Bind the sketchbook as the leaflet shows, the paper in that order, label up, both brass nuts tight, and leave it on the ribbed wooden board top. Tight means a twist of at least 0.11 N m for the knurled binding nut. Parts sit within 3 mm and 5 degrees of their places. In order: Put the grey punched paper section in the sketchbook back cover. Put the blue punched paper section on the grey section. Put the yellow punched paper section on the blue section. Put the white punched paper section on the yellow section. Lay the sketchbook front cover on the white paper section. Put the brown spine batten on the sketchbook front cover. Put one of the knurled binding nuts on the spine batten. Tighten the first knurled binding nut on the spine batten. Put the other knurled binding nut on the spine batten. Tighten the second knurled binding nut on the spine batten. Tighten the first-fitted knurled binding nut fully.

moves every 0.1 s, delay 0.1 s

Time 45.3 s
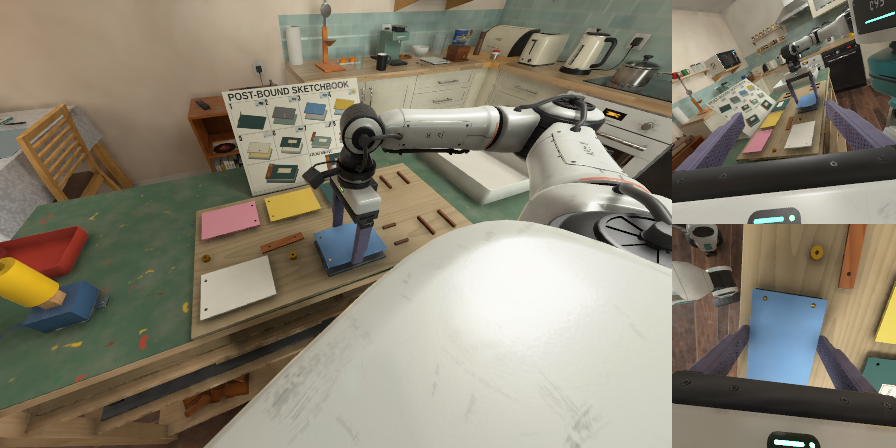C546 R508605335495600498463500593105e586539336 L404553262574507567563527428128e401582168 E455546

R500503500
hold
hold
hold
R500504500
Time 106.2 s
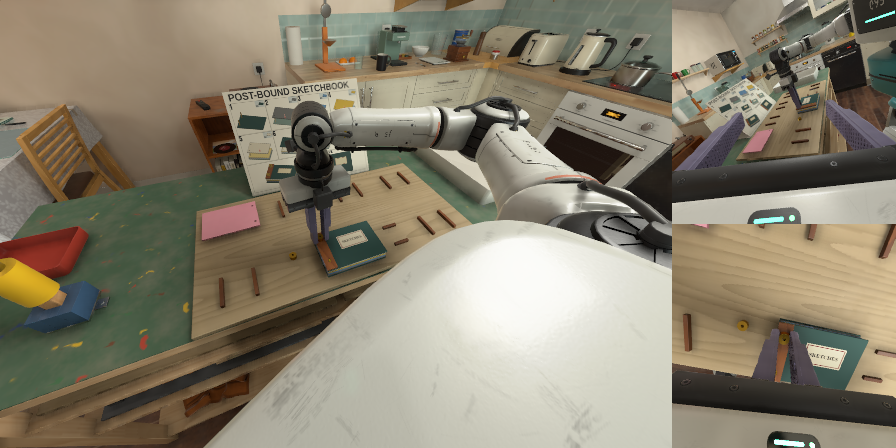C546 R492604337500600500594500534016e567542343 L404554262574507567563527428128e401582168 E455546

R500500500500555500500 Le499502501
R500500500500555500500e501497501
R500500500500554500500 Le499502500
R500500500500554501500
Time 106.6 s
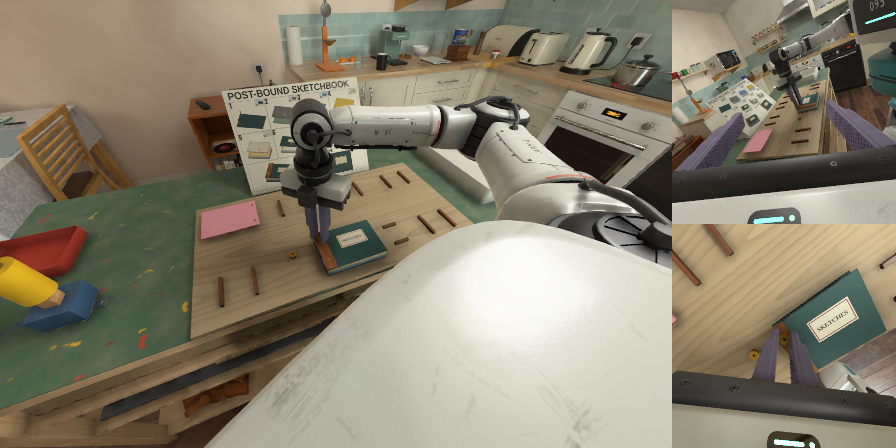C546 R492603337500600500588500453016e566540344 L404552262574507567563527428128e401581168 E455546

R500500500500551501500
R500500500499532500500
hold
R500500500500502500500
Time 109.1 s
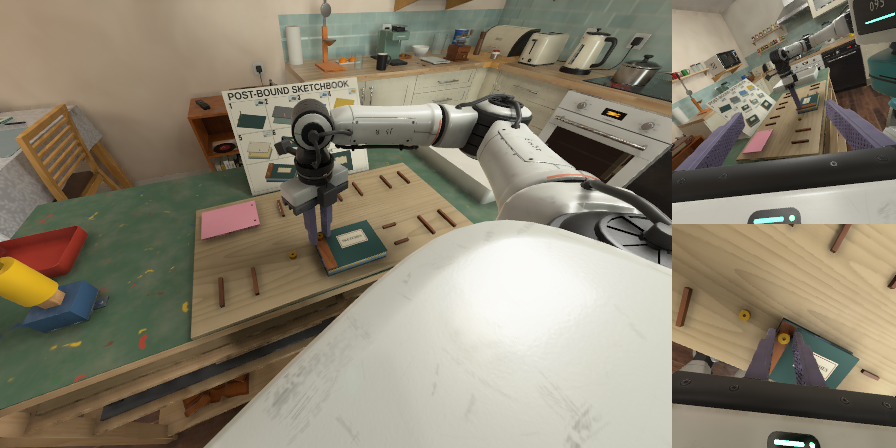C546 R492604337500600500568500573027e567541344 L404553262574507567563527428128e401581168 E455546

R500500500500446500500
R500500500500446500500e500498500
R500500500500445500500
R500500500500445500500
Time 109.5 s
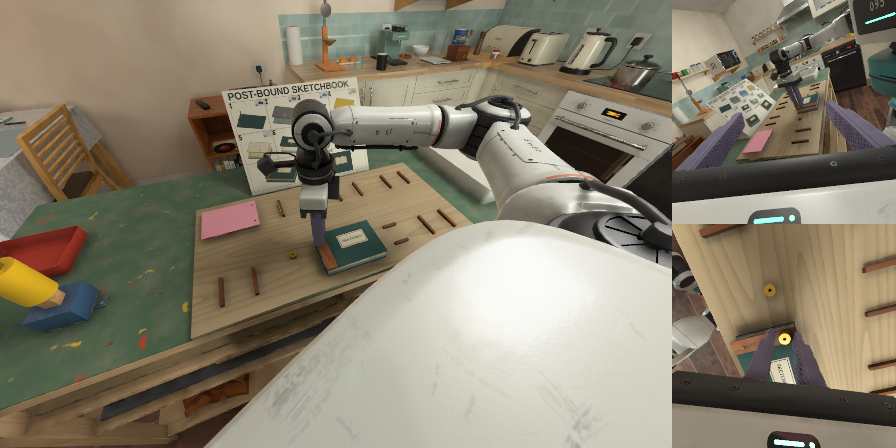C546 R492604337500600500492500600027e567541344 L404553262574507567563527428128e401582168 E455546

R500500500500445500500
R500500500500446500500
R500500500501446500500e500498500
R500500500501445500500
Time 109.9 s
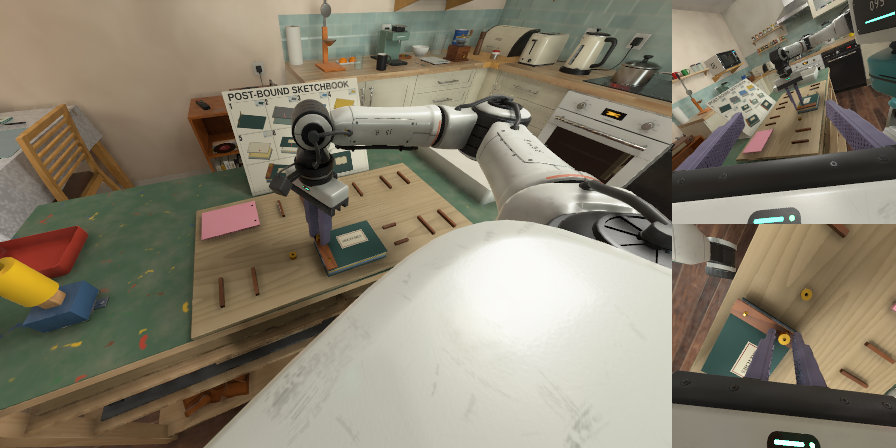C546 R492604337500600500421500561027e567541343 L404553262574507567563527428128e401582168 E455546

R500500501500445500500
R500500500500445499500
R500500500500446500500
R500500500500446500500e501498500
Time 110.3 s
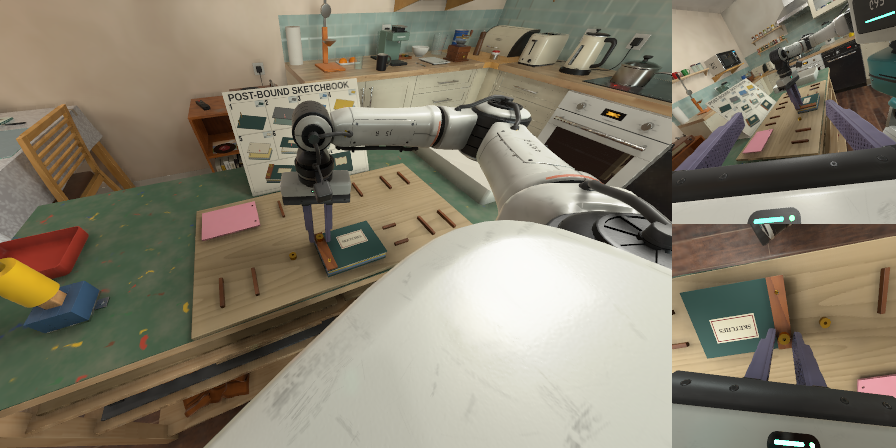C546 R492604337500600500402500482027e567541343 L404553262574507567563527428128e401582168 E455546

R500500500500445500500
R500500500501445500500
R500500500501446500500
R500500500500449500500
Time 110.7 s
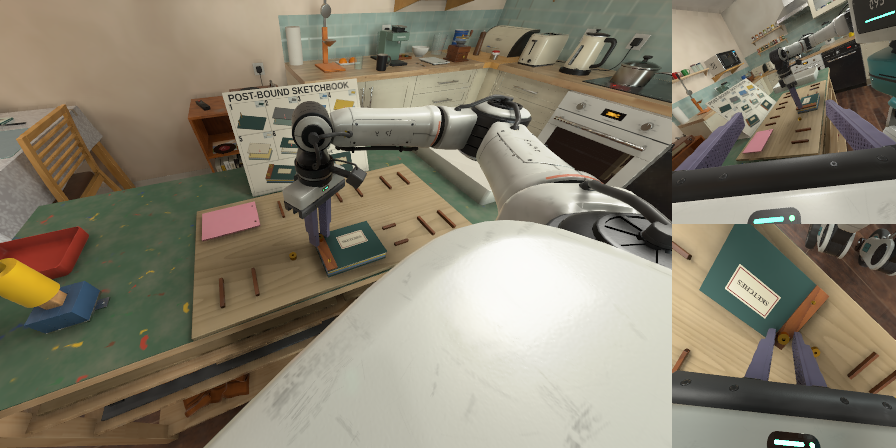C546 R492605337499600500447500415027e567541343 L404554262574507567563527428128e402582168 E455546

R500500500500468500500
hold
hold
R500500500500500500473
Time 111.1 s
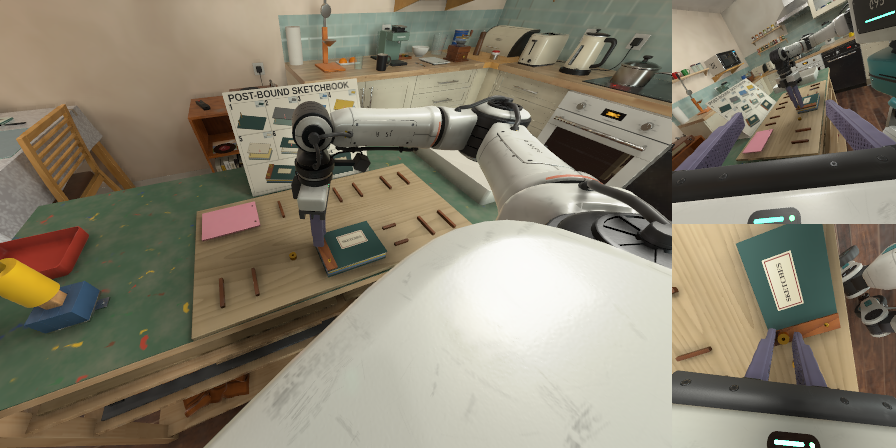C546 R492605337499600500493500400027e567542343 L404554262574507567563527428128e402582168 E455546

hold
hold
hold
hold
hold
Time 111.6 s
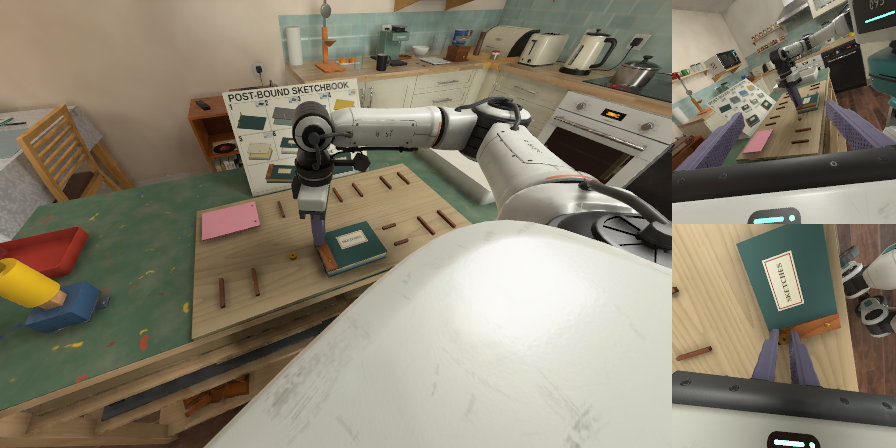C546 R492605337499600500493500400017e567542343 L404554262574507567563527428128e402582168 E455546

R500500500500504500500
R500500500500523500500e500497501
R500500500500544500500 Le499503501
R500500500500553500500
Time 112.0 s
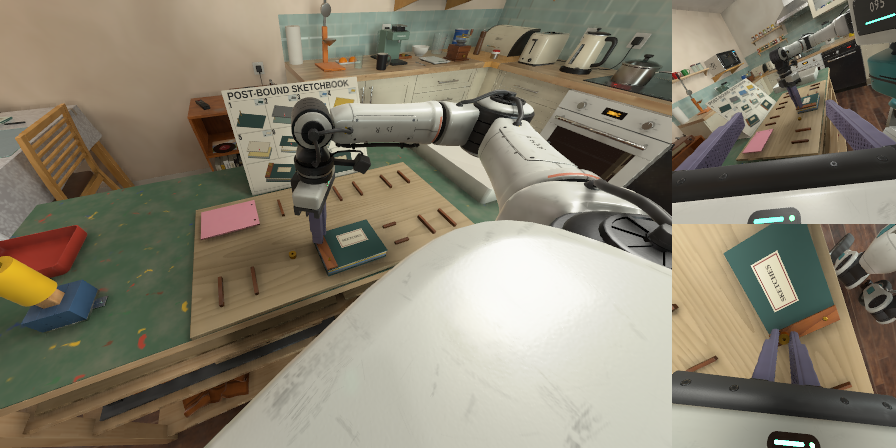C546 R492602337499600500470500405017e567539344 L404552262574507567563527428128e401580168 E455546

R500500500500554500500
R501500500499555500500
R500500500499555500500
R500500500499555500500
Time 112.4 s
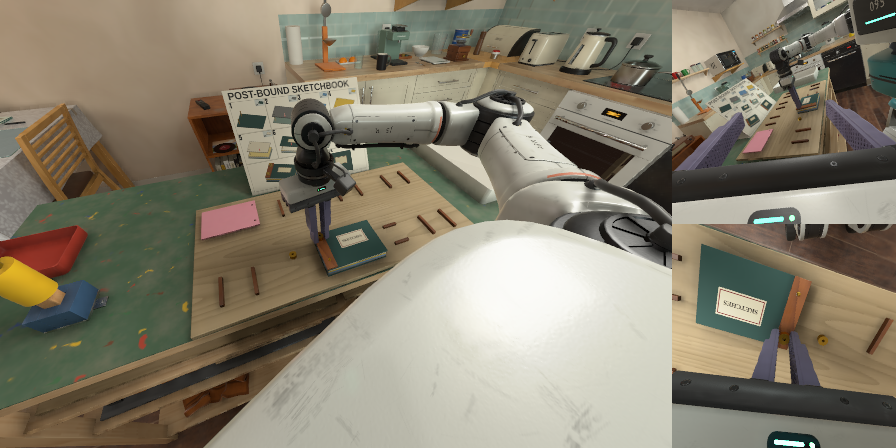C546 R492604337500600500409500458017e567539344 L404553262574507567563527428128e401581168 E455546

R500500500500555500500
R500500500500554500500
R500500500500554501500
R500500500500555501500
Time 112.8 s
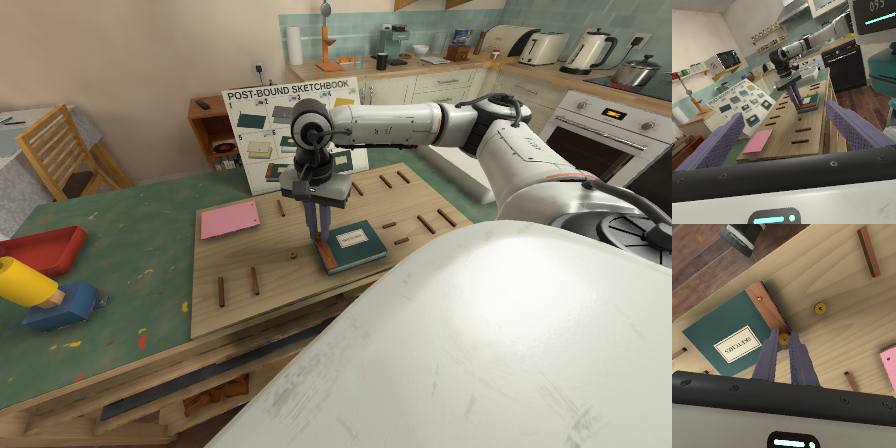C546 R492604337500600500408500539017e566540344 L404553262574507567563527428128e401582168 E455546

R500500500500555500500
R500500500500555500500e501499500
R500500500500555500500
R500500500500554500500
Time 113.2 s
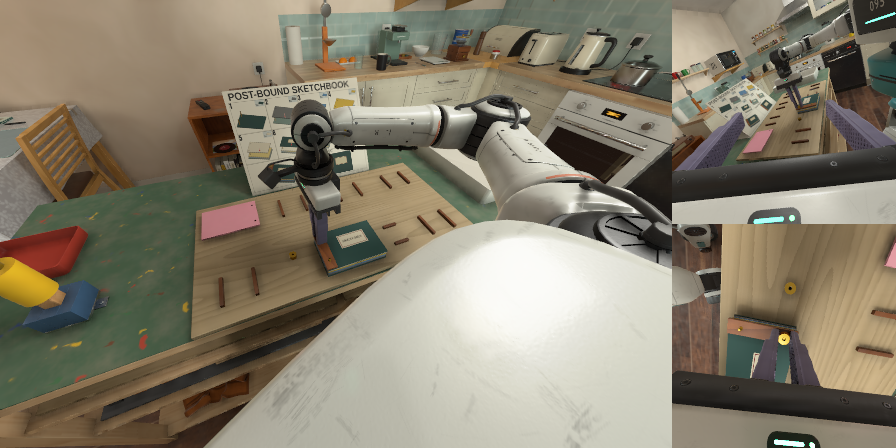C546 R492604337500600500467500595017e567541344 L404553262574507567563527428128e401582168 E455546

R500500500500554501500
R500500500500555501500e502497500
R500500500500555500500
R500500500499555500500
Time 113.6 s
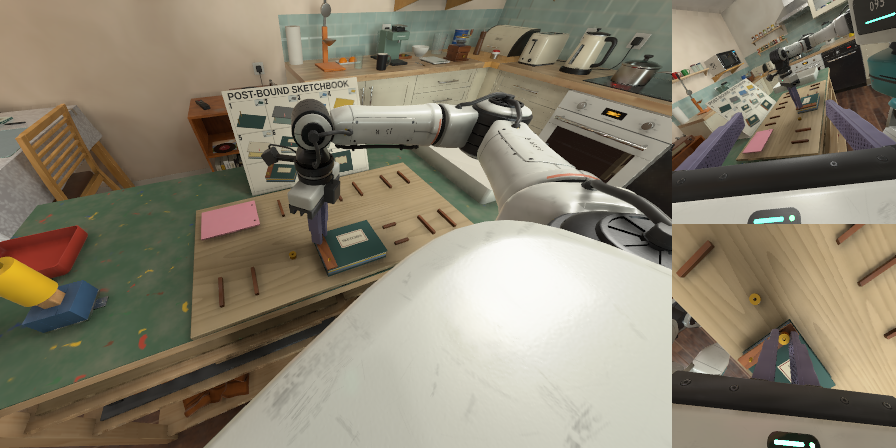C546 R492603337500600500548500588017e567540344 L404552262574507567563527428128e401581168 E455546

R500500500499555500500
R500500500500554500500
R500500500500554500500
R500500500500555500500
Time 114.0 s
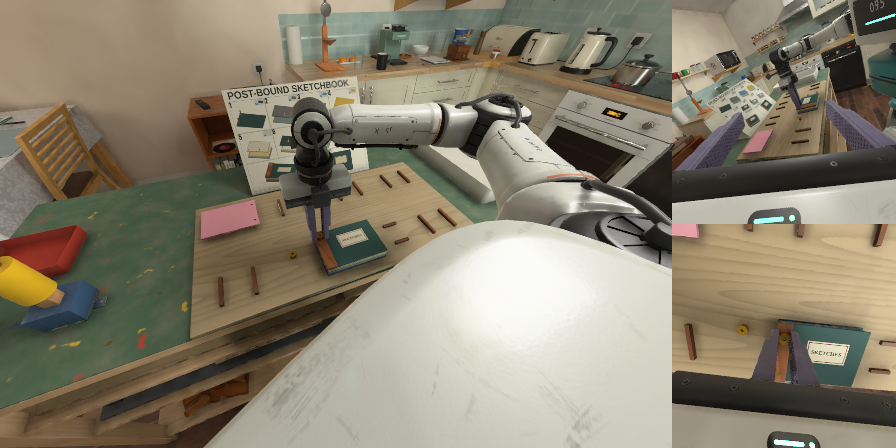C546 R492603337500600500597500524017e567541344 L404552262574507567563527428128e401581168 E455546

R500500500500555500500e501498500
R500500499500555500500
R500500499500555500500
R500500500500554500500
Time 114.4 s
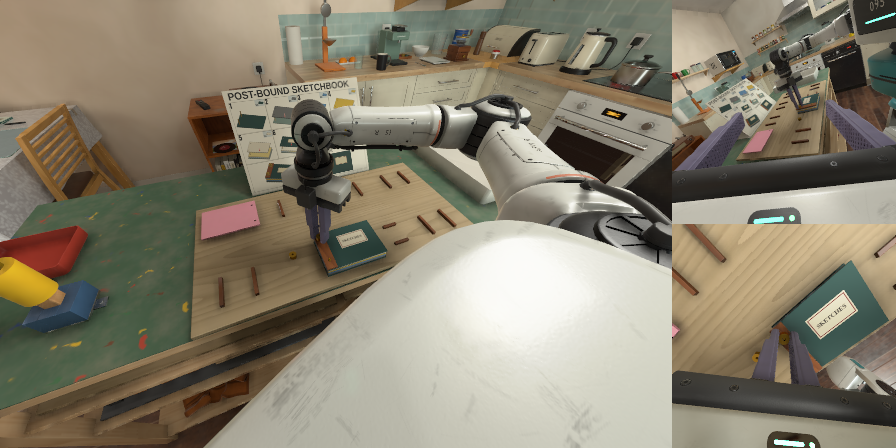C546 R492604337500600500583500444017e567541344 L404553262574507567563527428128e401582168 E455546

R500500500500550500500
R500500500500532500500
hold
hold
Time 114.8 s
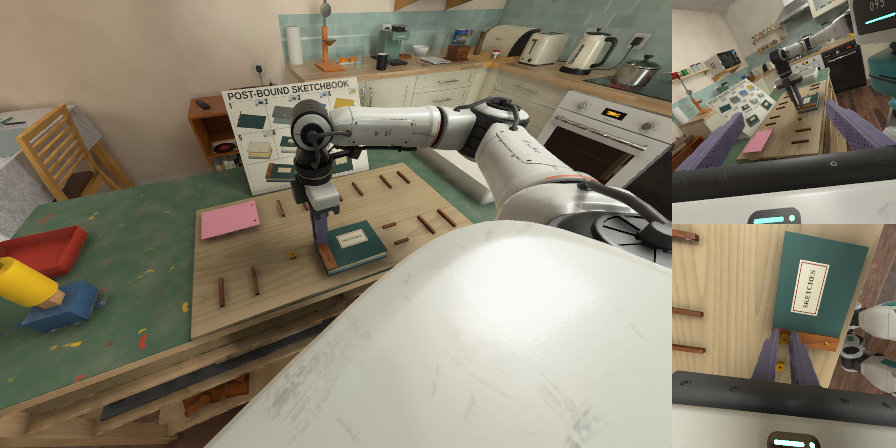C546 R492604337500600500537500407017e566542344 L404553262574507567563527428128e401582168 E455546

hold
R500500500500500500510
hold
hold
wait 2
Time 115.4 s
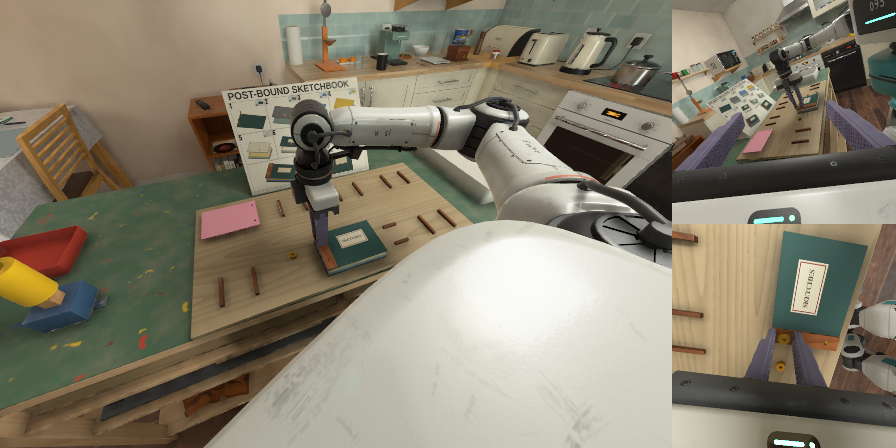C546 R492604337500600500537500407027e566542344 L404553262574507567563527428128e401582168 E455546

hold
R500500500500488500500
R500500500500466500500e502497500
R500500500500451500500
R500500500500446500500
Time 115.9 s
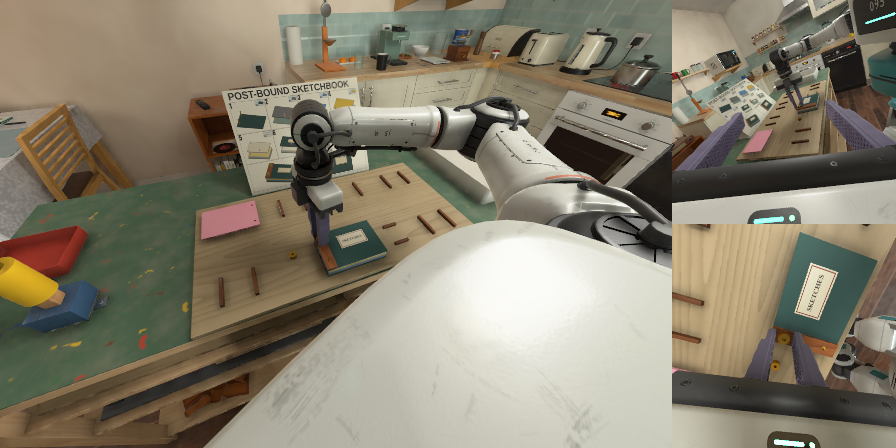C546 R492604337500600500558500419027e566541344 L404553262574507567563527428128e401582168 E455546

R500500500500445500500
R500499500500446500500
R500499500500446500500e501498500
R500500500500445500500
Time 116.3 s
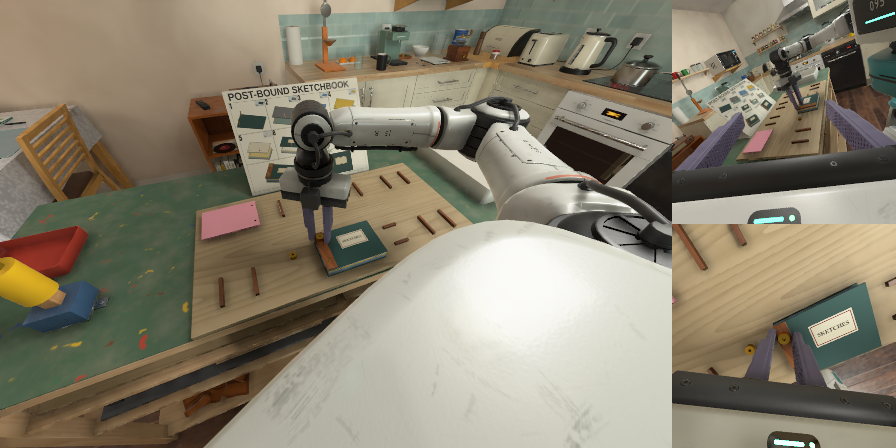C546 R492604337500600500599500488027e567542344 L404553262574507567563527428128e401582168 E455546

R500500500500446500500
R500500500500446500500
R500500500500445500500
R500500500500445500500e501498500
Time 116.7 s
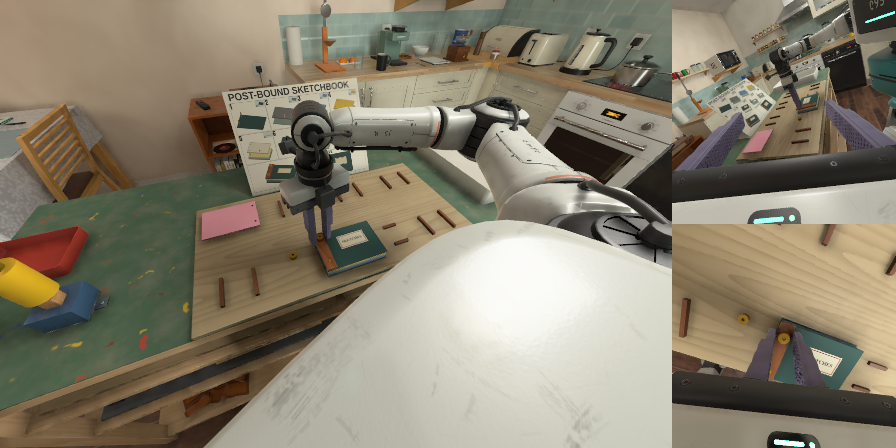C546 R492604337500600500576500565027e566542344 L404553262574507567563527428128e401582168 E455546

R500500500500446500500
R500500500500446500500
R500500500500446500500
R500500500500446500500
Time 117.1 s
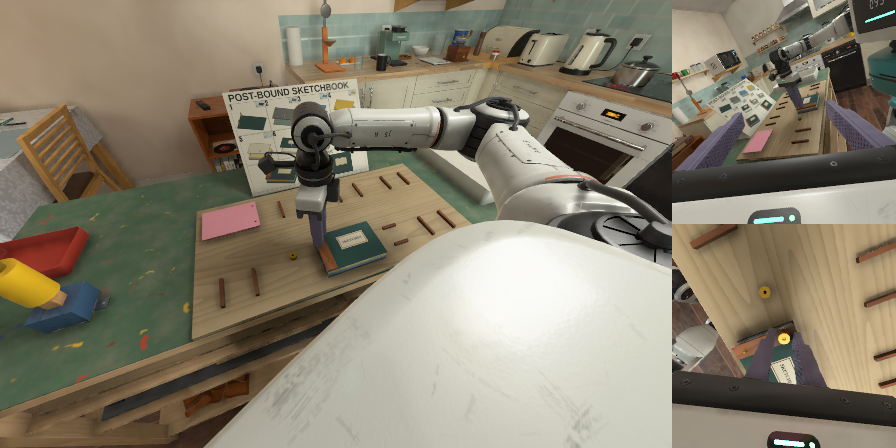C546 R492605337500600500503500600027e566542344 L404554262574507567563527428128e402582168 E455546

R500500500500446500500e501498500
R500500500500445500500
R500500500500445500500
R500500500500446500500
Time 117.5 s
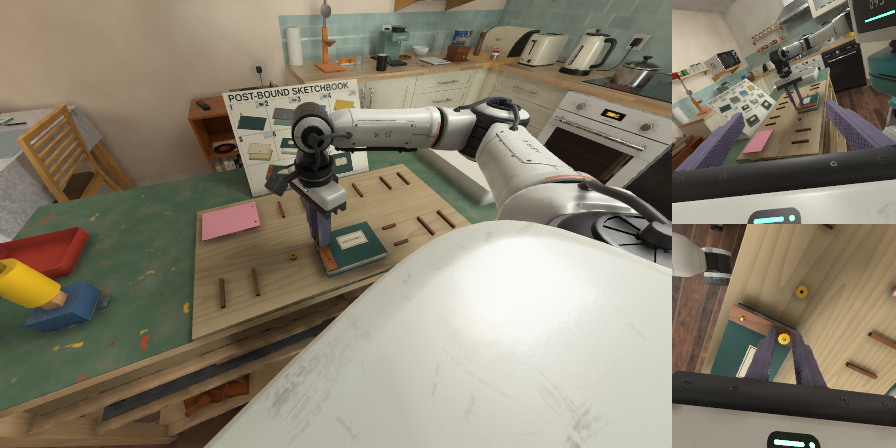C546 R492605337500600500428500570027e567542343 L404554262574507567563527428128e402582168 E455546

R500500500500446500500
R500500500500446500500e501497501
R500500501500446500500
R500499500500446500500
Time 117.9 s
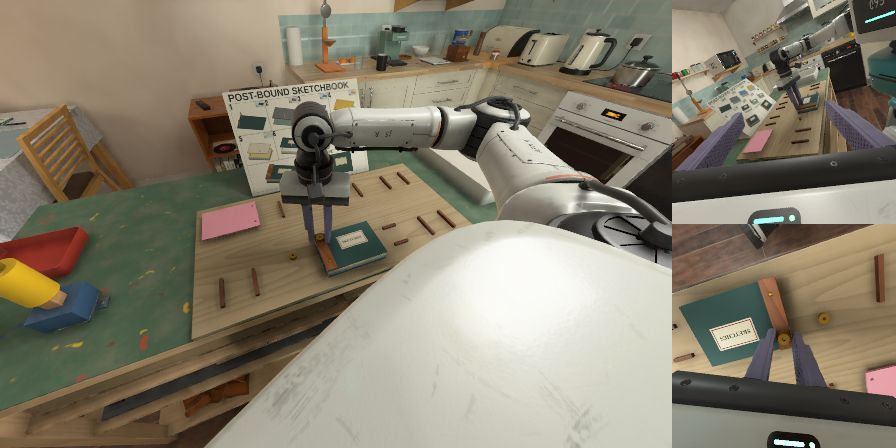C546 R492604337500600500400500495027e567540344 L404553262574507567563527428128e401582168 E455546

R500499500500445500500
R501501500501445500500
R500501500501446500500e500497500
R500500500500446500500
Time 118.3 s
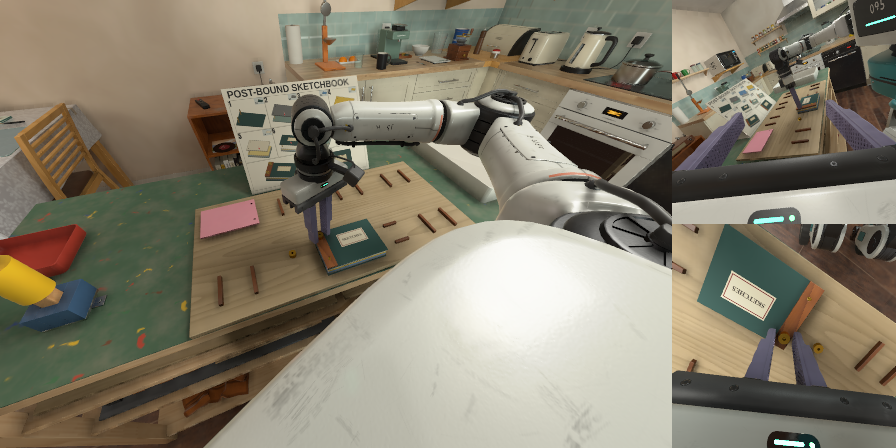C546 R492602337499600500437500423027e567539344 L404551262574507567563527428128e401581168 E455546

R500500500500458500500
R500500500501480500500
hold
R500500500500500500500
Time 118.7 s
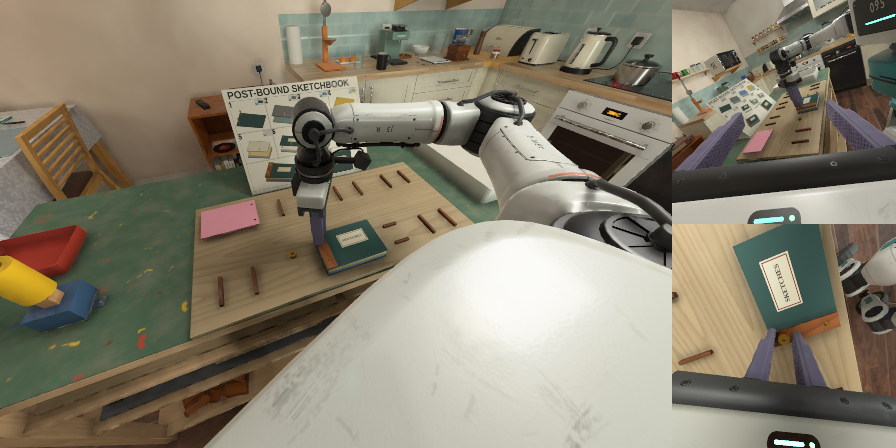C546 R492603337499600500490500400027e567539343 L404552262574507567563527428128e401581168 E455546

R500500500500500500473
hold
hold
hold
hold
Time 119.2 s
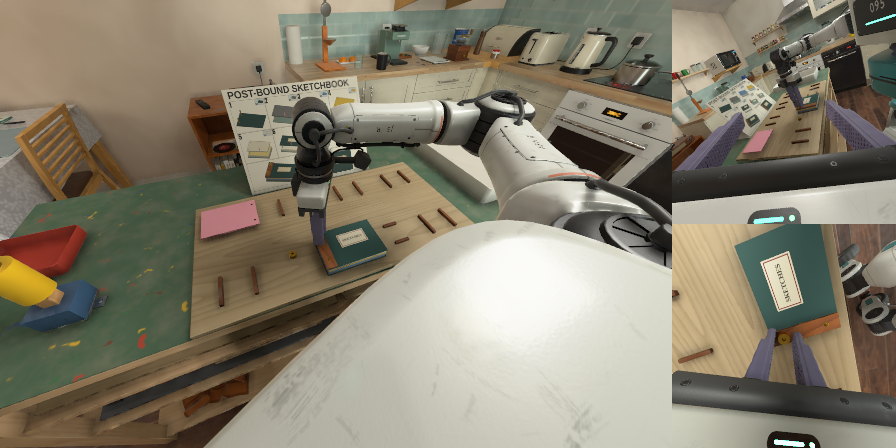C546 R492603337499600500491500400019e567539344 L404552262574507567563527428128e401581168 E455546

hold
R500501500500512500500
R500501500499534500500
R500502500499549500500
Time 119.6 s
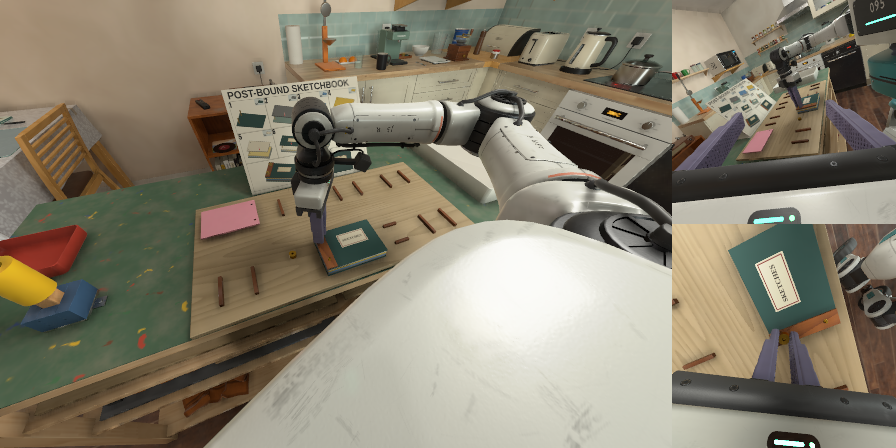C546 R492603337499600500477500403017e567539344 L404552262574507567563527428128e401581168 E455546

R500503500500553500500
R500503500500553500500
R500504500499554500500e500498500
R500504500499542500500
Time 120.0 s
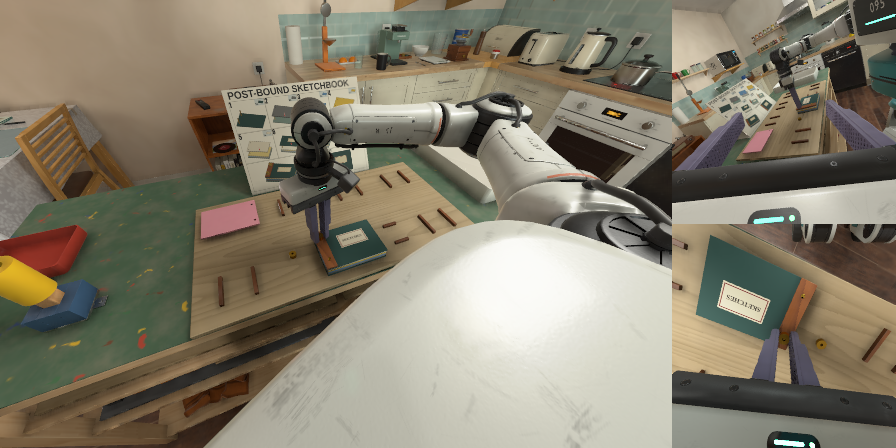C546 R492603337500600501414500449017e567540344 L404552262574507567563527428128e401581168 E455546

R500504501499520500500
hold
hold
R500504500500522500500
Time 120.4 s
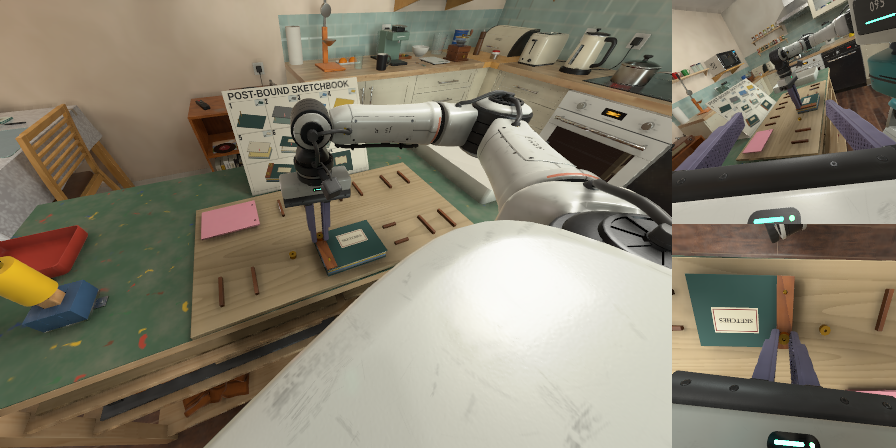C546 R492604337500600500403500475017e566540344 L404553262574507567563527428128e401582168 E455546

R500504500500544500500
R500504500500551500500
R500504501500551500500
R501504501500552500500
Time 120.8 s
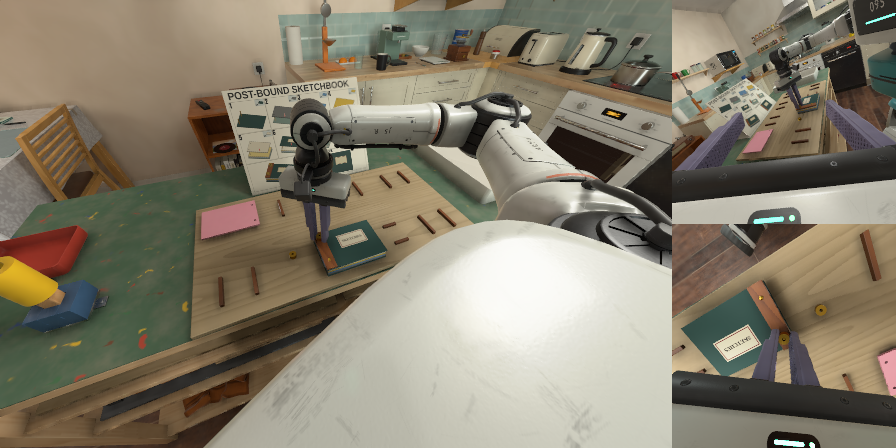C546 R492604337500600500406500535017e566540344 L404552262574507567563527428128e401582168 E455546

R501504500500552501500
R501504500500552501500e502500499
R501504500499552500500e500497500
R501504500499552500500
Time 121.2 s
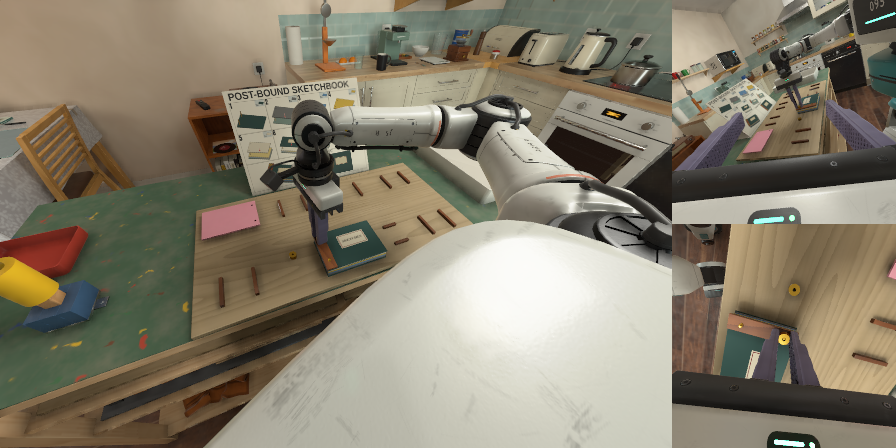C546 R492604337499600500458499591017e567541344 L404553262574507567563527428128e401582168 E455546

R501504500499552500500
R501504500500552500500
R501504500500552500500
R501504500499550500500
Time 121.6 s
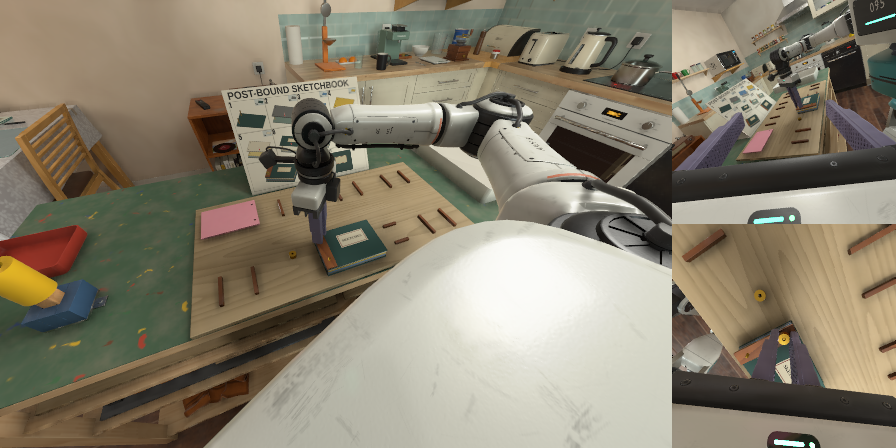C546 R492603337499600501535500594017e567540344 L404552262574507567563527428128e401581168 E455546

R501503500499547500500
R501503500499545499500
R501503500500543499500
R500503500500540500500e501498500
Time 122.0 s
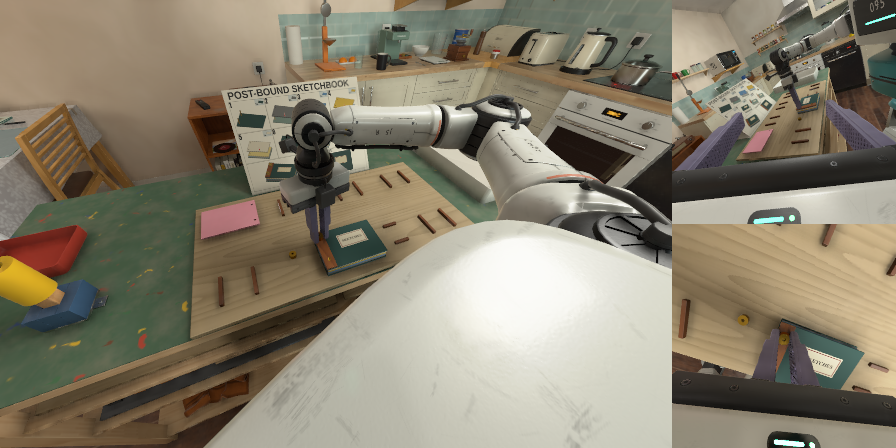C546 R492604337500600500587500550016e567541344 L404552262574507567563527428128e401581168 E455546

R500503500499538500500
R501503500499534500500
R501502500500528500500
R501502500500517500500
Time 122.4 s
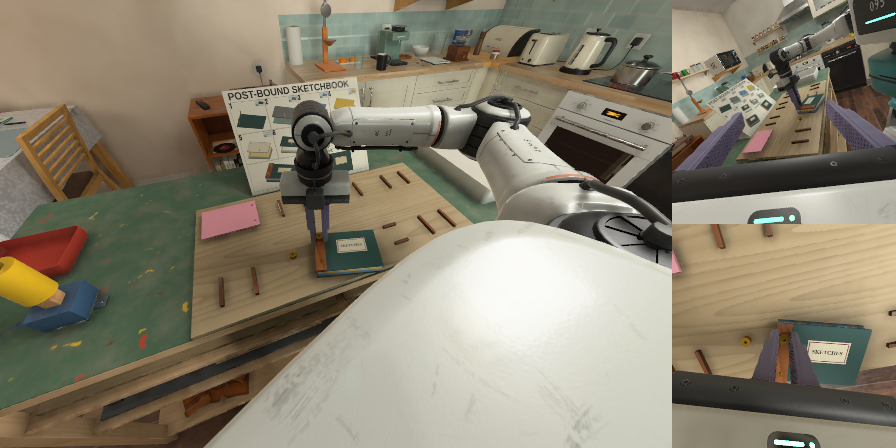C546 R492604337499600500600501499016e567541344 L404553262574507567563527428128e401582168 E455546

hold
hold
R501501500
R501500500500499500500
R501500500500493500500
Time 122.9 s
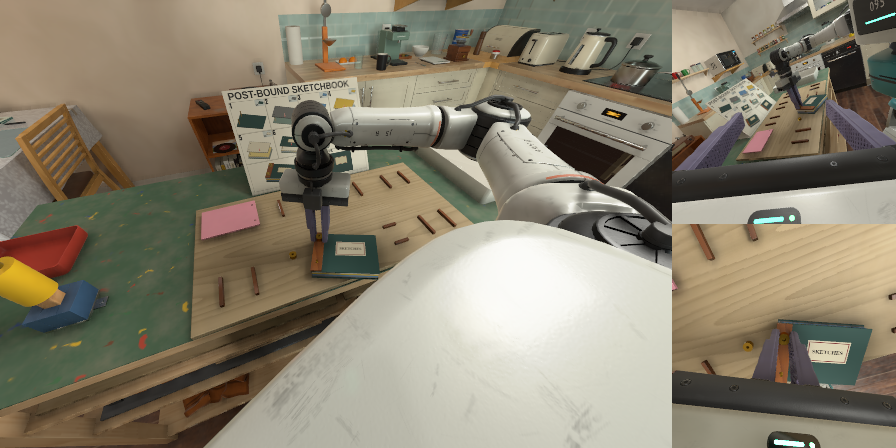C546 R492604337499600500599501489016e567541343 L404553262574507567563527428128e401582168 E455546

R501500500500486500500
R501500500500482500500
R500500500500483500500
R499500500500489500500
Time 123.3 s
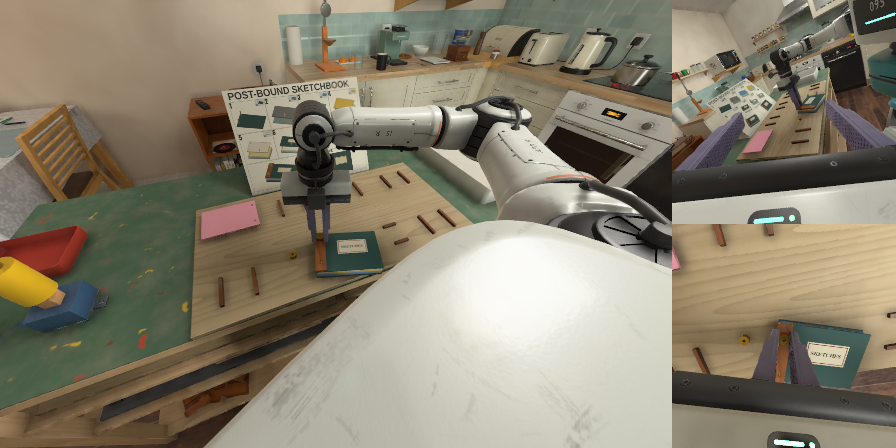C546 R492604337499600500600501510016e567541343 L404553262574507567563527428128e401582168 E455546

hold
hold
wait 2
R500500500500499500500
R500500500500493500500
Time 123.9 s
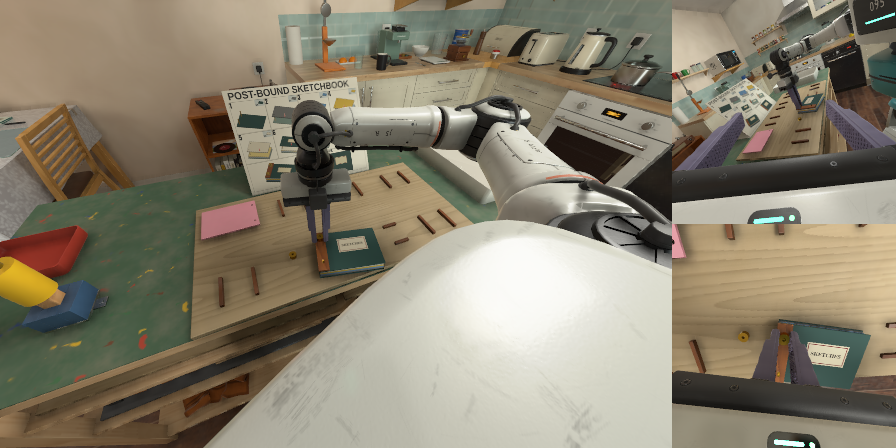C546 R492604337500600500599500516016e567542343 L404553262574507567563527428128e401582168 E455546

R500500500500486500500
R500500500500483500500
R500500500500484500500
R500500500500490500500
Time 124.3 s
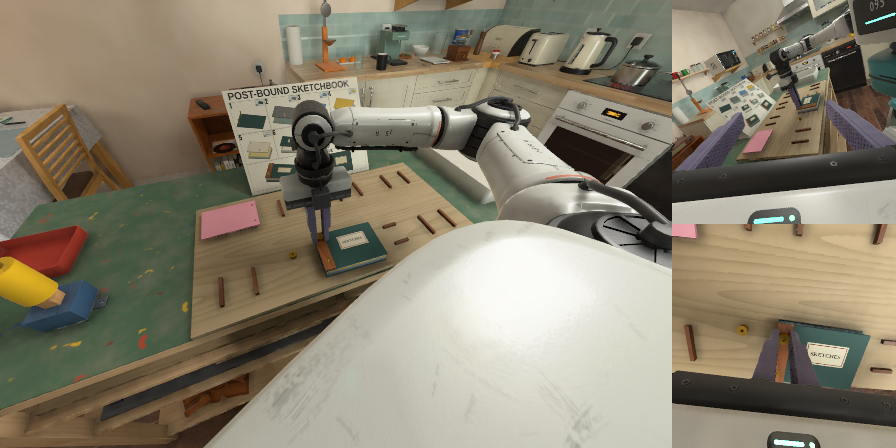C546 R492604337500600500594500535016e567542343 L404553262574507567563527428128e401582168 E455546

hold
hold
R500500500500500500511
hold
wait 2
